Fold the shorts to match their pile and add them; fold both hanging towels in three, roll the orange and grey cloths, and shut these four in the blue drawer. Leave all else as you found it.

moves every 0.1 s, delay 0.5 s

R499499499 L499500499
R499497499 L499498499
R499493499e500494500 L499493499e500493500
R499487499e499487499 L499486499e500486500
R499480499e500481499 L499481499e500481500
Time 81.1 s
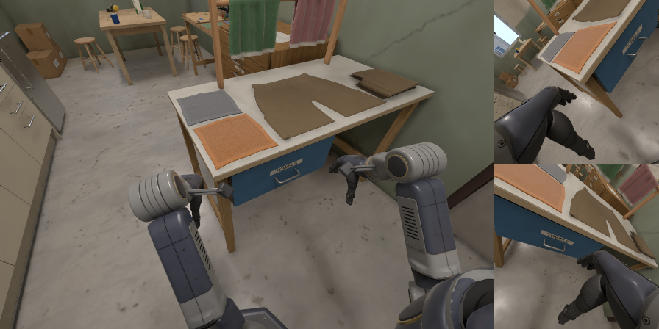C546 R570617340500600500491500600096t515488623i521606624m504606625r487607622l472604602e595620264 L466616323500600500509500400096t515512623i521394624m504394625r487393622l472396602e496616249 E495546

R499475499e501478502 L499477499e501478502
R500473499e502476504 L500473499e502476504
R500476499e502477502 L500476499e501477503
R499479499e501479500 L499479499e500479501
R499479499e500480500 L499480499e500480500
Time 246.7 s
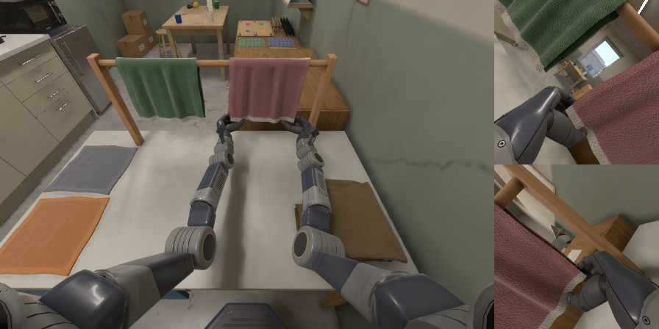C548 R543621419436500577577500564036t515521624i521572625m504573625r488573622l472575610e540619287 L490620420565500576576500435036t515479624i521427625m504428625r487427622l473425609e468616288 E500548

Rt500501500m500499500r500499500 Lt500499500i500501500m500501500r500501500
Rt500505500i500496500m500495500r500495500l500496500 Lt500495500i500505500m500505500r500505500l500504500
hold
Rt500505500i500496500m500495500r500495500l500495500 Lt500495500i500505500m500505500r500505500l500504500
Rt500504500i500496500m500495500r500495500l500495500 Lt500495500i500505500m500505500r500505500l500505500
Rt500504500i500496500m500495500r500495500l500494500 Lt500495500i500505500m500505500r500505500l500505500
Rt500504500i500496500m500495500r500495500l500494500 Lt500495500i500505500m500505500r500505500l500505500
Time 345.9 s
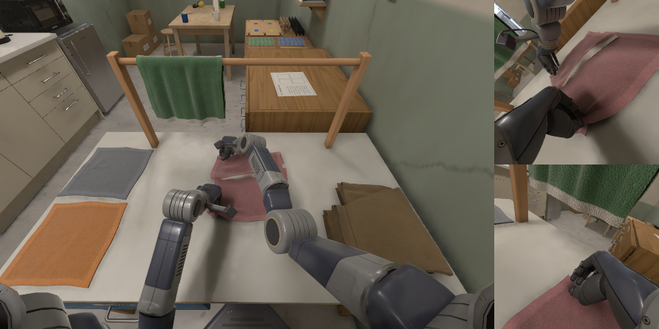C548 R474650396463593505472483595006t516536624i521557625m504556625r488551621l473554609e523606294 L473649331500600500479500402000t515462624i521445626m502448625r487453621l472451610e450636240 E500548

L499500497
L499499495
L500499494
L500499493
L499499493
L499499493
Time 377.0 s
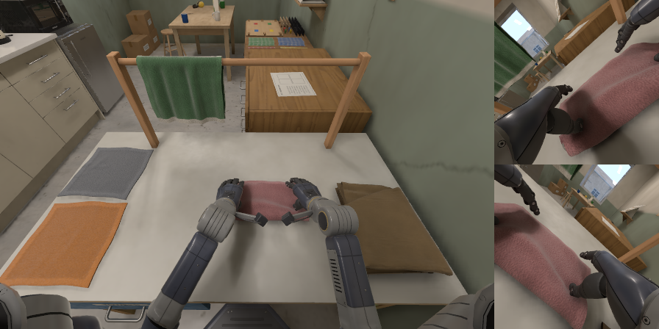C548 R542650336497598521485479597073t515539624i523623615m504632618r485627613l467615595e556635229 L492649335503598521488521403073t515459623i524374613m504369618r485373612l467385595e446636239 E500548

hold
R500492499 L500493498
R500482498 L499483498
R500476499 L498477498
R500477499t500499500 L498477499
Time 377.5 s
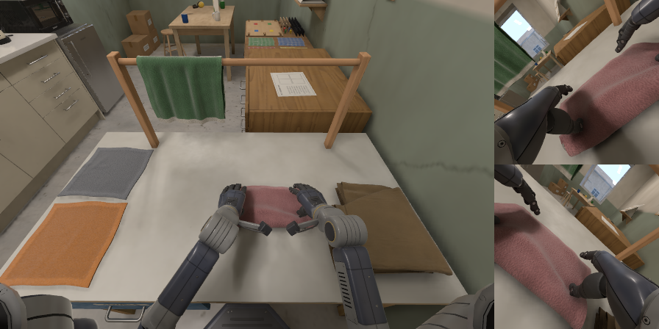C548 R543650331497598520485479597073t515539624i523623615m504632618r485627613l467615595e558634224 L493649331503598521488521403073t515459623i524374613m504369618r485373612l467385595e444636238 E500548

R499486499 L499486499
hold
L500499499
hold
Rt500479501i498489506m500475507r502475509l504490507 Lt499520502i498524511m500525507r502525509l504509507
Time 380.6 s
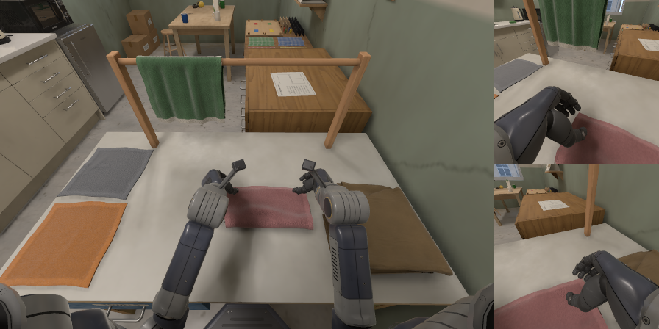C548 R542626344454579541570505571036t514521624i521572625m504573625r487573622l472575609e550636243 L485626343546579541571495429035t514478624i521428626m504428625r488427621l472425609e457635246 E500548

R499486512499513511500 L493486512500488489500
R499486512499512511500e485493523 L493486512500488489500
R499486512500512510500 L492486512500488490500
R498486512501511510500 L492486512501489490500
R499486512506507507500 L492486513506493493500
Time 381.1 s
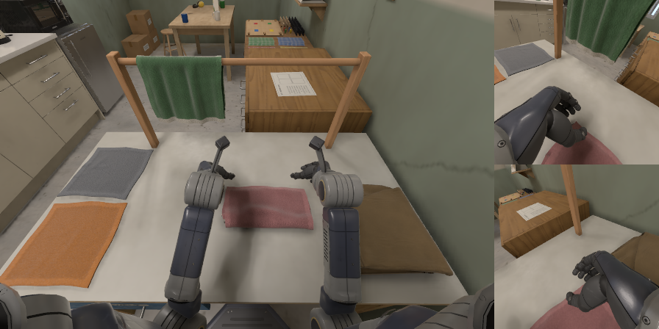C548 R542619350451570551582519554036t514521624i521572625m504573625r487573622l472575609e546635253 L482619350549571551582481447035t514478624i521428626m504428625r488427621l472425609e466632253 E500548

R499485513511503503500 L492485514511497497500
R499484515514501500500 L490484515514499500500
R499482517515500500500 L489482517515499500500
R500481519515500500500 L489482519515500500500
R501481520514501500500 L489481520514500500500
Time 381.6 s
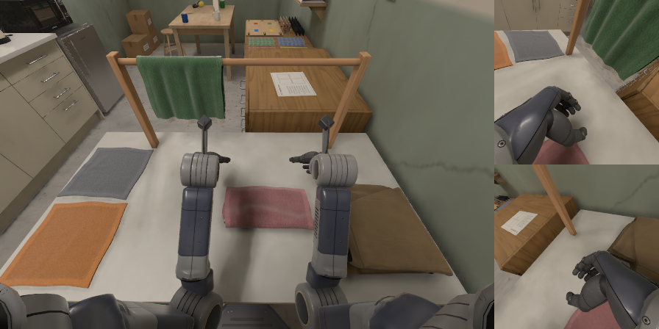C548 R541612358450559563586533538036t514521624i521572625m504573625r487573622l472575609e540632263 L478612358550559563586467462035t515478624i521428626m504428625r488427621l472425609e473629260 E500548

R500481521514500500500 L489481520514500500500
R500481521513500500500 L489480521513500500500
R500481520513500500500 L488481520512500500500
R500481519512500500500 L489481519512500500500
R500482518511500500500 L489482518512499500500
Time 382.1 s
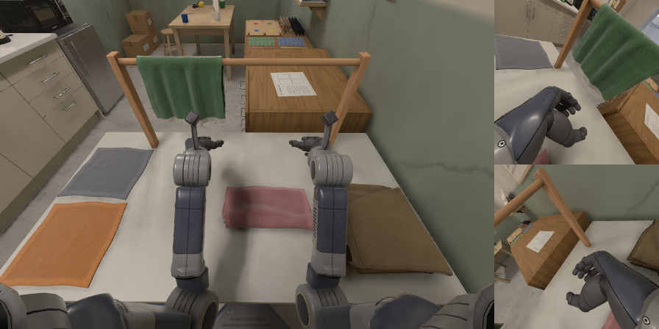C548 R541602368450541577587523544036t514521624i521572625m504573625r487573622l472575609e540632262 L472602369550541576587477456035t515478624i521428626m504428625r488427621l472425609e470630260 E500548

R500483517511501500500 L490483518511499500500
R500485516510501500500 L491485516510500500500
R500486514508500500500 L492486514508500500500
R500491508505500500500 L495491508505500499500
hold
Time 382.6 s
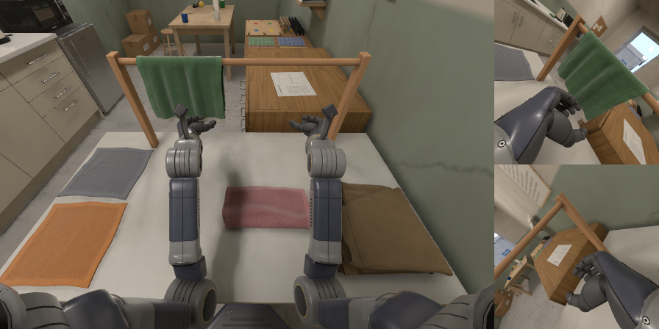C548 R541591380450522584587512549036t514521624i521572625m504573625r487573622l472575609e539630266 L466591380550523584587488452035t515478624i521428626m504428625r488427621l472425609e470628265 E500548

hold
hold
hold
hold
B499503500
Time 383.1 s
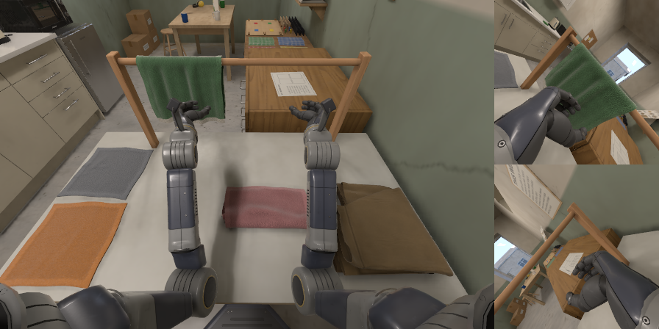C548 R541585386450512586587506549036t514521624i521572625m504573625r487573622l472575609e538629269 L463585387550512586587493450035t515478624i521428626m504428625r488427621l472425609e469627268 E500548

B496511500
B492524500
B489536500
B486546501
B483553501
B481558501
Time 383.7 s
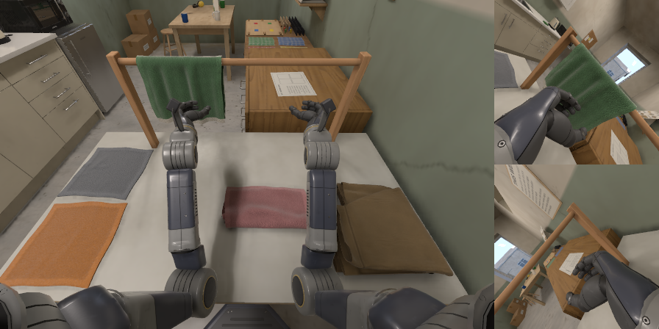C548 R541586386451512586587507549036t514521624i521572625m504573625r487573622l472575609e537629269 L463585387550512586587493451035t515478624i521428626m504428625r488427621l472425609e468627268 E500548

B481560501
B481558501
B483554500
B485547500
R503500500 B488538500
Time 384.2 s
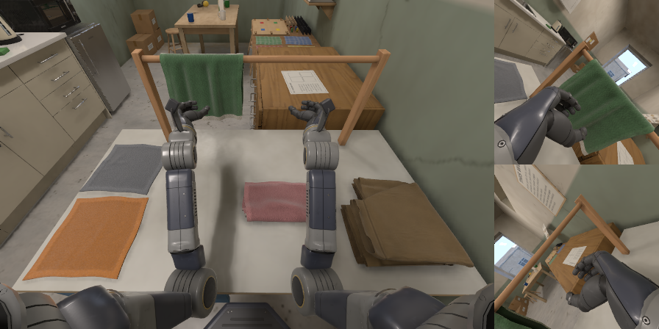C548 R541585386450512586587506549036t514521624i521572625m504573625r487573622l472575609e535629268 L463585386550512586587493451035t515478624i521428626m504428625r488427621l472425609e466627267 E500548

B491527501
B495515501
hold
hold
hold
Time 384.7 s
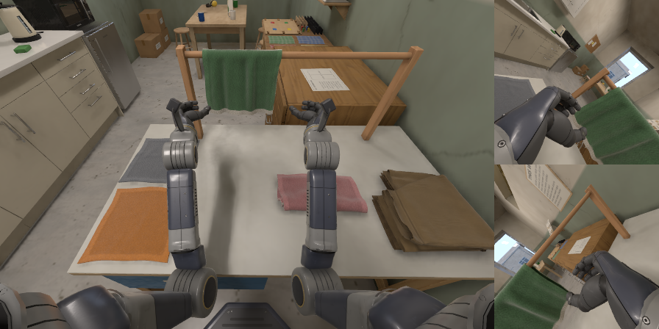C548 R542585387451512586587506549036t514521624i521572625m504573625r487573622l472575609e538629269 L463585387550512586587493450035t515478624i521428626m504428625r488427621l472425609e469627268 E500548

hold
hold
hold
hold
hold
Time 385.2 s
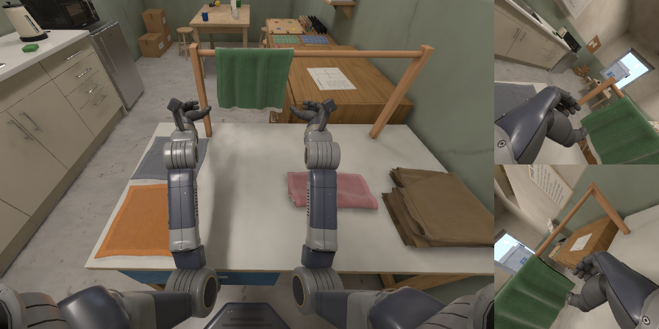C548 R542586387451512586587507549036t514521624i521572625m504573625r487573622l472575609e538629269 L463585387550512586587493450035t515478624i521428626m504428625r488427621l472425609e469627269 E500548

R501500506501500500500 L502499506501500500500
R500499512502500500500 L502499512502499500500
R500499517502500500500 L502500517502498500500
R500499519503499500500 L502500520502498500500
R500500521503499500500 L503499522503498500500
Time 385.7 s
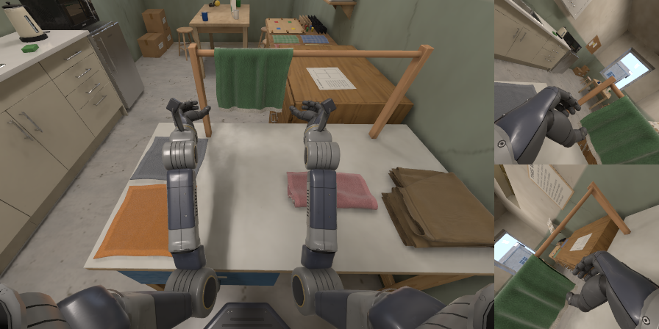C548 R541585387451512586587506549036t514521624i521572625m504573625r487573622l472575609e538629269 L463585387550512586587493451035t515478624i521428626m504428625r488427621l472425609e470627269 E500548

R500500522503500501500 L503500523504498500500
R500500524503500501500 L504500524504498500500
R500499524503499500500 L503500525503498500500
R499499524503499500500 L503499524503498500500
R500499523503500500500 L503499523503498500500
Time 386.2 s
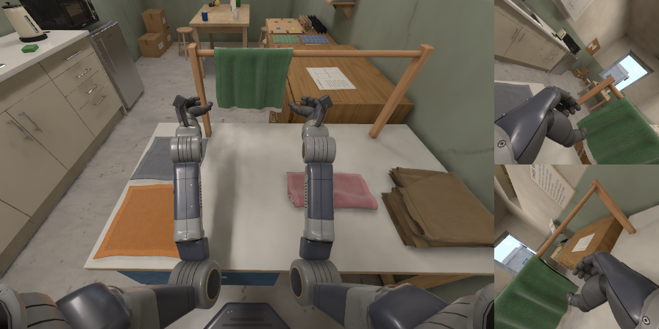C548 R541585395450509586586504550036t514521624i521572625m504573625r487573622l472575609e538626275 L464585395548510587588495452035t515478624i521428626m504428625r488427621l472425609e473623274 E500548

R500499521503500500500 L503499522503498500500
R500500519503500500500 L503500520503498500500
R500500517503500500500 L503500517502498500500
R500499514 L503499514502498500500
R500499507501500500500 L502499507
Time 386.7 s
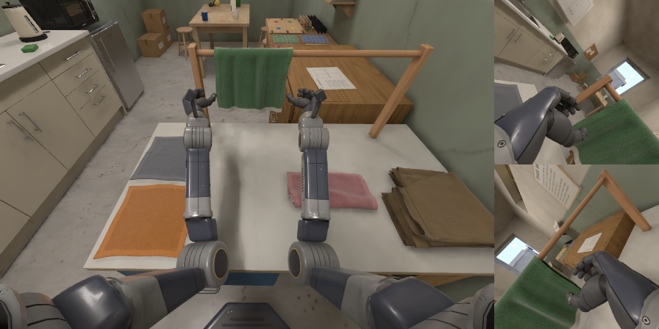C548 R541585409449504586586502551036t514521624i521572625m504573625r487573622l472575609e537621284 L466585409545504589589498455035t515478624i521428626m504428625r488427621l472425609e477616282 E500548

R500499501 L500499501
hold
L498498498
hold
hold
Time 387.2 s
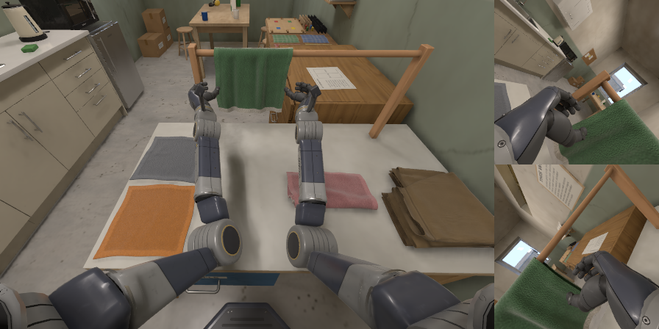C548 R541585418448500586586500552036t514521624i521572625m504573625r487573622l472575609e536616289 L468585420542500591591500458035t515478624i521428626m504428625r488427621l472425609e485606288 E500548

hold
hold
R499498498 L498498497
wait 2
L499499499
hold
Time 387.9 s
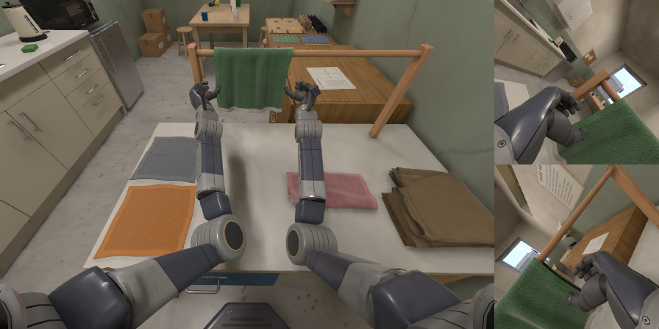C548 R541585419449500586586500551036t514521624i521572625m504573625r487573622l472575609e536616289 L468586420542500591591500458035t515478624i521428626m504428625r488427621l472425609e485606288 E500548

R500500498 L499499497 B501500500
R500499495 L499499494 B503500500
R500499492 L499499492 B506500500
R499499489 L499499490 B510500500
R499500488 L499500488 B512500500
R500500487 L499500486 B513500500
R500500486 L500499485 B514499500
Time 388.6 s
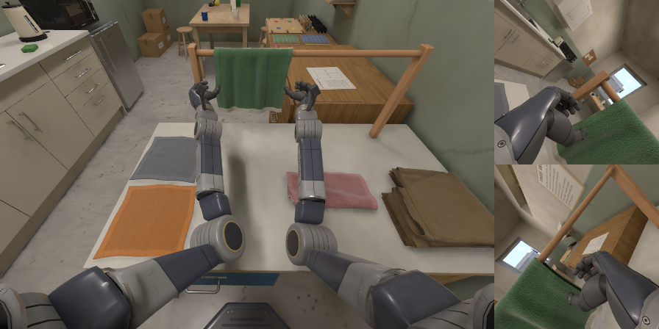C548 R541585418449500586586500551036t514521624i521572625m504573625r487573622l472575609e536616289 L467585419542500591591500458035t515478624i521428626m504428625r488427621l472425609e484607288 E500548

R499498485 L500498485 B513499500
R499499487 L500499487 B511500500
R500499489 L500499490 B509500500
R499498492 L499498492 B506500500
B503500500
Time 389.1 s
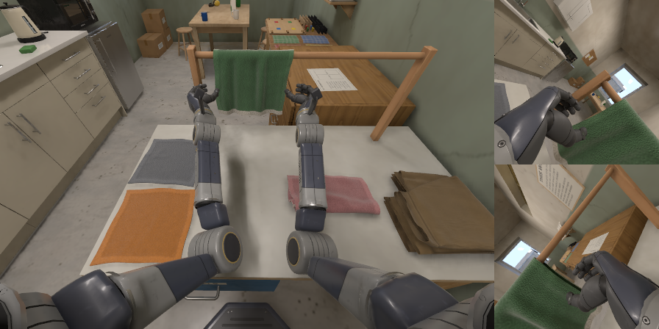C548 R541586412449500586586500551036t514521624i521572625m504573625r487573622l472575609e537620285 L467585413542500591591500458035t515478624i521428626m504428625r488427621l472425609e483612283 E500548

R500499498
hold
hold
hold
R497499502499499500500 L502499502499499500500
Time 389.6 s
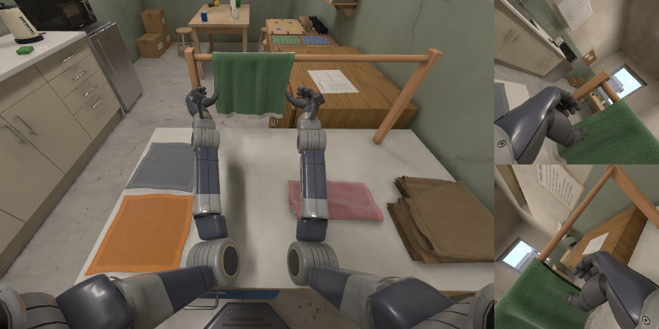C548 R541585407448500586586500552036t514521624i521572625m504573625r487573622l472575609e537622280 L467585408542500591591500458035t515478624i521428626m504428625r488427621l472425609e482615279 E500548

R493499505 L504499504498498500500
R492499507498499500500 L506499506498498500500
R492499508497498500500 L506499507498498500500
R493498509497498500500 L506499508498498500500
R495498509498498500500 L505499509498498500500
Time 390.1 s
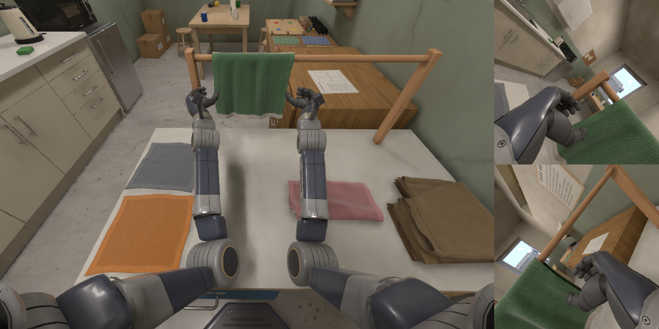C548 R541585408448500586586500552036t514521624i521572625m504573625r487573622l472575609e537622281 L467585409541500591591500459035t515478624i521428626m504428625r488427621l472425609e483614280 E500548

R496499510 L504498511498498500500
R497499510 L502498511499499500500
R499499510 L500499511
R500498509 L498499511
R501498508 L498498510
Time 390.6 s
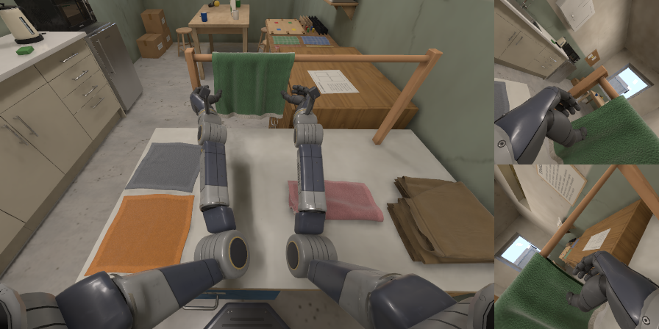C548 R537585412446504584584502554036t514521624i521572625m504573625r487573622l472575609e536619286 L470585413538504592593498462035t515478624i521428626m504428625r488427621l472425609e488608283 E500548

R502499507 L498498507
L498499503
R500499500 L499499501m500499500
hold
Lm500498500
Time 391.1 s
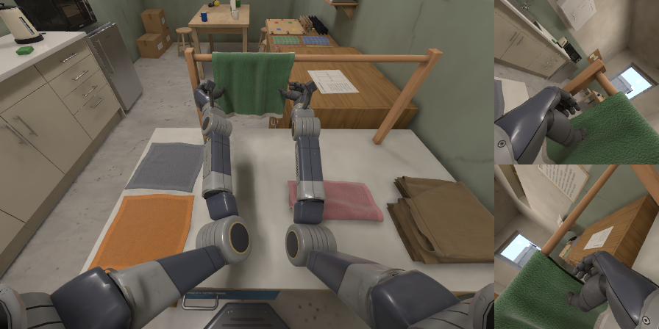C548 R536585418445504583584502555036t514521624i521572625m504573625r487573622l472575609e536615290 L471585420537505593593498463035t515478624i521428626m504428625r488427621l472425609e487603288 E500548

hold
hold
hold
R499499500 Lm501498500
Lm501497500
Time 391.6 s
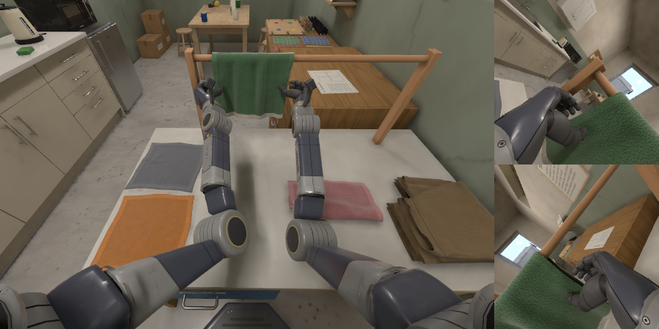C548 R536585420445504584584502555036t514521624i521572625m504573625r487573622l472575609e536614291 L471585422536505593593498464035t514478624i521428626m504429625r488427621l472425609e486603290 E500548

hold
R499500499
hold
hold
R497499499499500500500 L500499501
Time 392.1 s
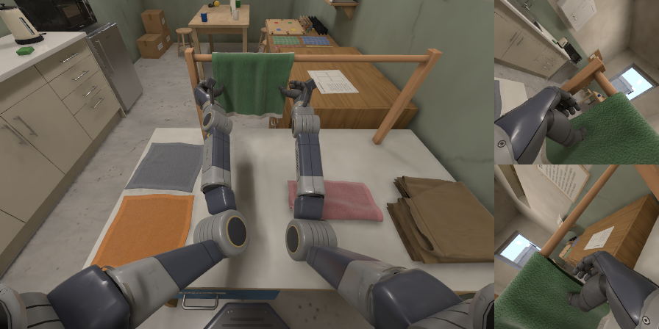C548 R536585420445504583584502555036t514521624i521572625m504573625r487573622l472575609e536614292 L471585422536505593593498464035t514478624i521428626m504429625r488427621l472425609e486603290 E500548

R494499499 L502499502501502500500
R492499499499500500500 L503498502501503501500
R493500499499500500500 L504499501500504501500m500499501
R493499498 L504500499500505500500
R493498498 L505499497500507499500m499500500e503497500
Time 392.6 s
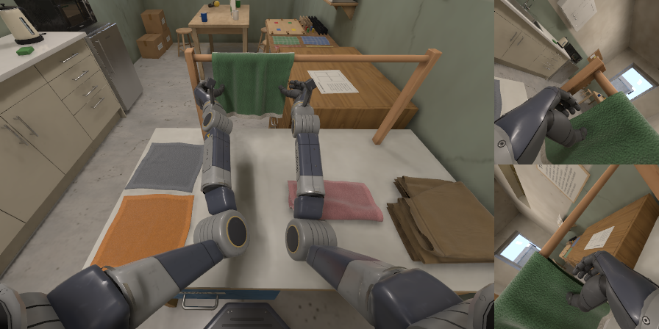C548 R536585420445504584584503555036t514521624i521572625m504573625r487573622l472575609e535614291 L471585422536505593593498464035t514478624i521428626m504428625r488427621l472425609e486603290 E500548

R493498498 L503498497500507500500m499502500e497501501
R494499498 L502497497500507500500m500502499
R495499498499500500500 L502499497499506500500e485511503
R496499499 L502500498499506500500
L502499498
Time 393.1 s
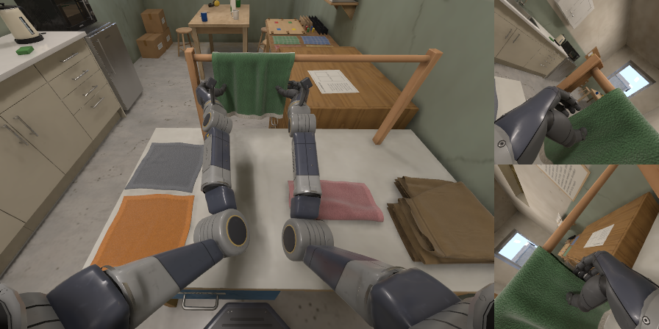C548 R533585420445506583584504555036t514521624i521572625m504573625r487573622l472575609e533613291 L474585422542505591591498459037t514478624i521428626m504426626r488427621l472425609e487602289 E500548

hold
R500499498
hold
hold
R500499499
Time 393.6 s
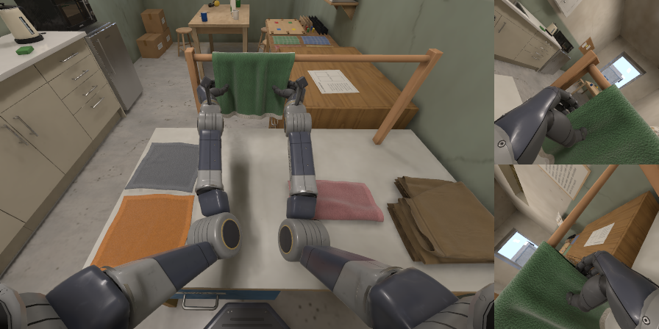C548 R530585420445506583584504555036t514521624i521572625m504573625r487573622l472575609e531613291 L475585421552506585586497448035t514478624i521428626m504428625r488427621l472425609e481607290 E500548

hold
R501498499 L500499499
hold
hold
R500499498
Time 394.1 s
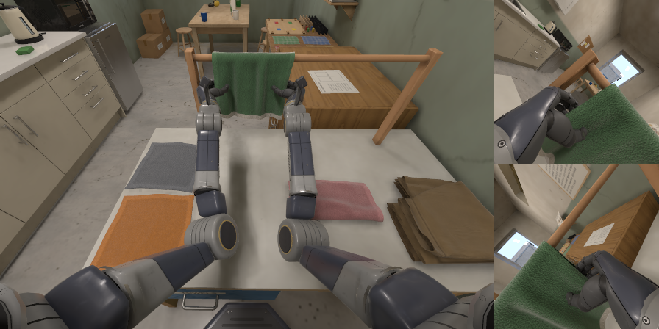C548 R530585420445506583584504555036t514521624i521572625m504573625r487573622l472575609e531613291 L476585421552506585585497448035t514478624i521428626m504428625r488427621l472425609e481607290 E500548

hold
hold
hold
hold
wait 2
Rt501501500i500499500r500499500l500499500 Li500502500l500501500
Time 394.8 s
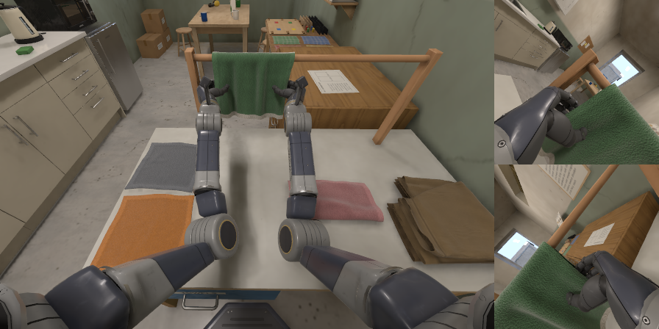C548 R530585420445506583584504555036t514521624i521572625m504573625r487573622l472575609e531613291 L476585421552506585585497448035t514478624i521428626m504428625r488427621l472425609e481607290 E500548

Rt501505500i500495500m500496500r500495500l500495500 Lt500495500i500506500m500504500r500505500l500505500
hold
Ri500495500m500496500r500495500l500495500 Li500506500m500504500r500505500l500505500
Rt500504500i500495500m500496500r500495500l500495500 Lt500496500i500506500m500504500r500505500l500505500
Ri500495500m500496500r500495500l500495500 Lt500496500i500506500m500504500r500505500l500505500
Rt500504500i500495500m500496500r500495500l500495500 Lt500496500i500506499m500504500r500505500l500505500
Rt500504500i500495500m500496500r500495500l500495500 Lt500496500i500506499m500504500r500505500l500505500
Ri500495500m500496500r500495500l500495500 Lt500496500i500506500m500504500r500505500l500505500
Rt499504500i500495500m500496500r500495500l501495500 Lt500496500m500504500r500505500l500505500
Rt499504500i500495500m500496500r500495500l501495500 Lt500496500i500504500m500504500r500505500l500506500
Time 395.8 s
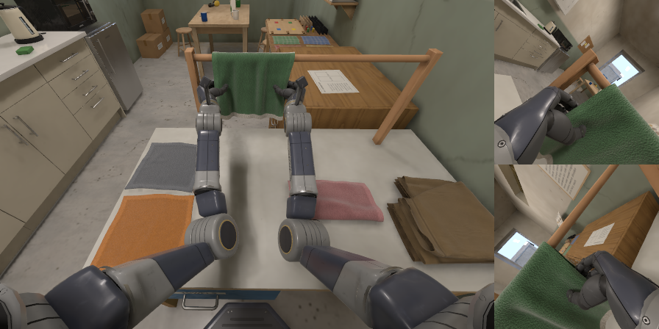C548 R530585420445506583584504555023t515528624i521564625m504567625r487565622l472567609e531613291 L476585421552506585585497448021t515472624i521437626m504434625r488435621l472433609e481607290 E500548

Rt500504500i500495500m500496500r500494500l500495500 Lt500495500i500506500m500504500r500505500l500506500
Rt500504500i500494500m500496500r500494500l500495500 Lt500495500i500506500m500505500r500505500l500506500
Rt500504500i500494500m500496500r500494500l500495500 Lt500495500i500506499m500505500r500505500l500506500
Rt500505500i500494499m500495500r500494500l500495500 Lt500494500i500506498m500505500r500505500l500506500
Rt500505500i500494498m500495500r500495500l500495500 Lt500493499m500505500r500505500l501505500
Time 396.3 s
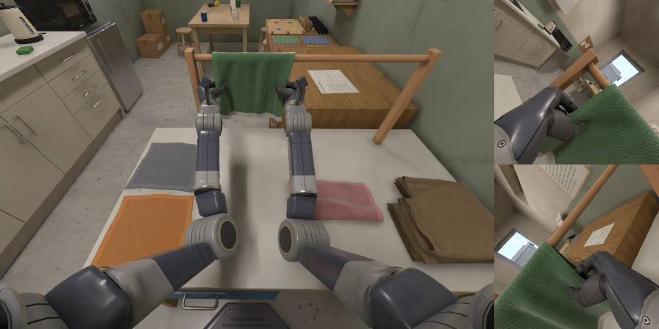C548 R530585420445506583584504555011t515533624i521557626m504561625r487557622l473559609e531613291 L476585421552506585585497448009t515466624i521445626m504440625r487443622l472440609e481607290 E500548

Rt500506499m500495500l500496500 Lt500493499m500505500r500505500
Rt500508499m500495500 Lt500496499i499503499m500505500r500503500
Rt500503499i499498499m500495500 Lm500505500
Rt500502499m500495500 Lt502484495i498508497m500503498
Rt502521492i498488496m500495497 Lt504467486i498517493m500507495
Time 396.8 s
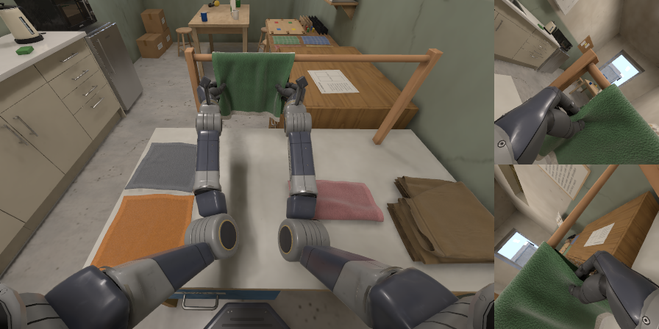C548 R530585420445506583584504555001t515537625i521552626m504554625r487548622l472552609e531613291 L476585421552506585585497448001t515464626i522448626m504447625r487450622l472449610e481607290 E500548

Rt505537482i498480491m501492494 Lt507454475i497525488m501510493
Rt507547473i497474487m501489492 Lt508452472i498527486m501512493
hold
hold
Lt507454472
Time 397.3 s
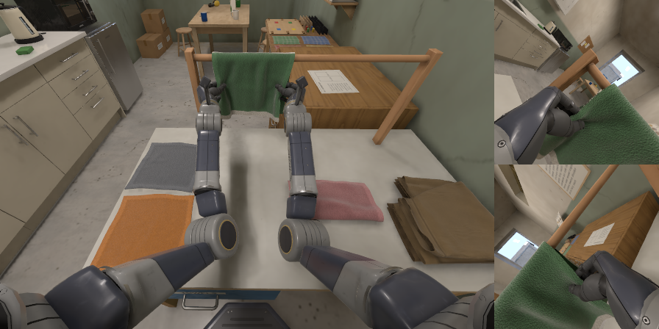C548 R530585420445506583584504555000t515536625i521552626m504549626r487547622l472549609e531613291 L476585421552506585585497448000t514463626i521448626m504450626r487453622l473451609e481607290 E500548

Rm501487493
hold
Rt506543473i496473486
Rt506544473
hold
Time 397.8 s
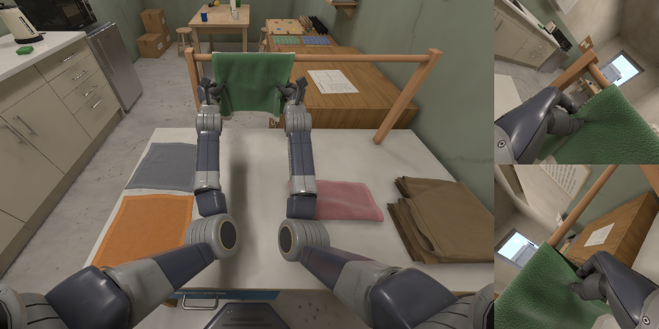C548 R530585420445506583584504555000t515541625i522551626m504551625r487547622l472549609e531613291 L476585421552506585585497448000t515461625i522448626m508449626r487453622l473451609e481607290 E500548

hold
hold
hold
hold
hold
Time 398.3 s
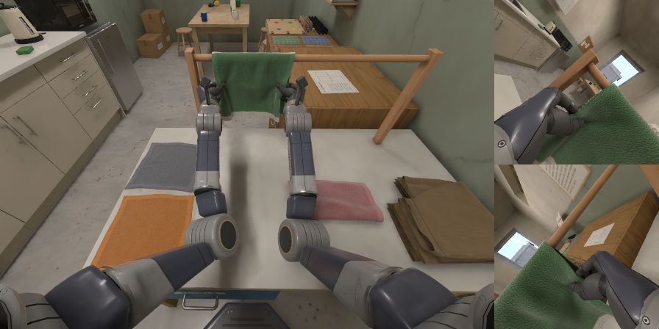C548 R530585420445506583584504555000t515542624i522552626m502549625r487547622l472549609e531613291 L476585421552506585585497448000t515461625i522448626m508449626r487453622l473451609e481607290 E500548

R500497495498500500500 L499497495498501499500
R500495492496499500500 L499495491495502499500
R500493489495499501500 L498493488494502500500
R500492487494499501500 L499493486493502500500
R499492486493499500500 L500492485492503499500
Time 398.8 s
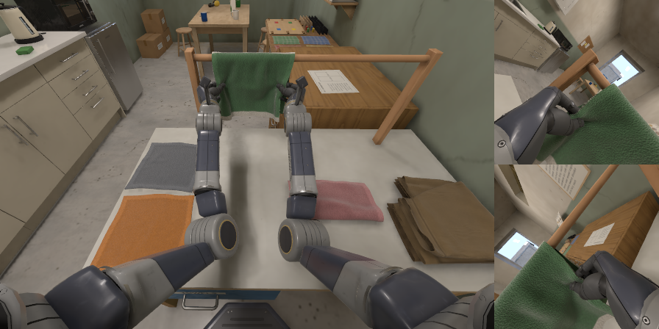C548 R530585420445506583584504555000t515542624i522552626m502549625r487547622l472549609e531613291 L476585421552506585585497448000t515461625i522448626m508449626r487453622l473451609e481607290 E500548

R499492486492499500500 L500492486492504499500
R500492487493499500500 L499492487493503500500
R500492488493498500500 L499492487493503500500
R499493488494498500500 L500493487494503499500
R500494490495499500500 L500494490495502499500
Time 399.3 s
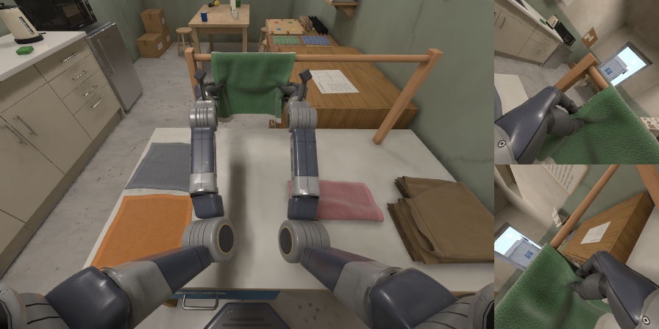C548 R530582414444514581583511555000t515542624i522552626m502549625r487547622l472549609e532613290 L475582415555515582583490446000t515461625i522448626m508449626r487453622l473451609e479609289 E500548

R499497494 L500497494497501500500
L500498497
hold
hold
hold
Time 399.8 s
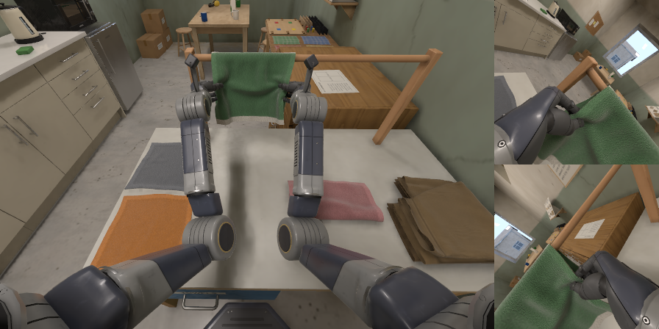C548 R530579408442524578581518555000t515542624i522552626m502549625r487547622l472549609e531612292 L475579409560524577580482443000t515461625i522448626m508449626r487453622l473451609e480607290 E500548

hold
hold
hold
hold
hold
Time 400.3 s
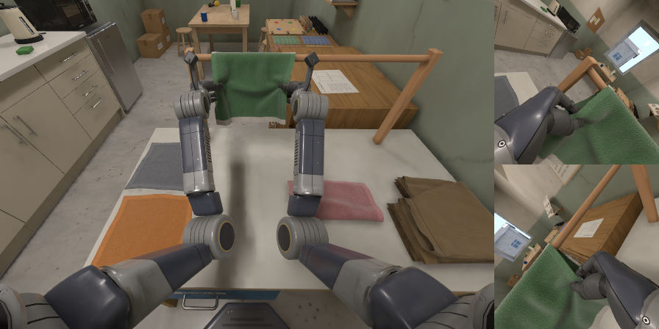C548 R530579408442524578581518555000t515542624i522552626m502549625r487547622l472549609e531611292 L475579408560525576580482443000t515461625i522448626m508449626r487453622l473451609e480607290 E500548

hold
hold
hold
hold
hold
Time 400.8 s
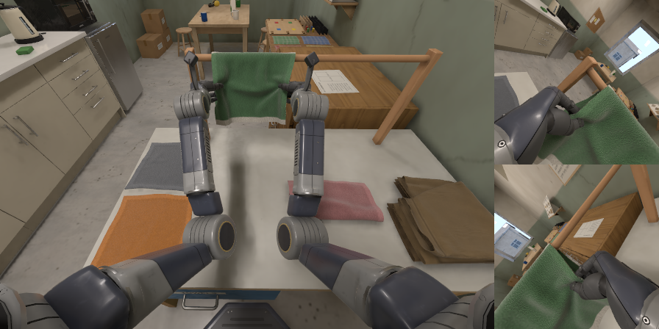C548 R530579408442524578581518555000t515542624i522552626m502549625r487547622l472549609e531612292 L475579408560525576580482443000t515461625i522448626m508449626r487453622l473451609e480607290 E500548

hold
hold
hold
hold
hold
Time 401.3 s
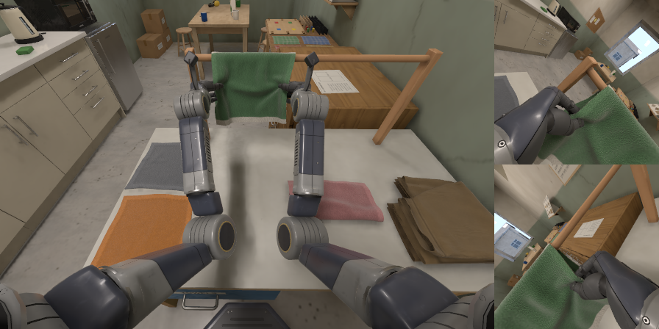C548 R530579408442524578581518555000t515542624i522552626m502549625r487547622l472549609e531612292 L475579408560525576580482443000t515461625i522448626m508449626r487453622l473451609e480607290 E500548

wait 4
R501494493498499500500 L499495493498501500500
R501489487497499501500 L498490487497502499500
R501486482496498501500 L498486482496503499500
R500486480495497501500 L498485480495503499500
R501484478495497501500 L498484479495503499500
R501484477494497501500e502494506 L498484477495503499500
R501484476494497501500 L497484476494503499500
R501483474494497502500 L497484474494503499500
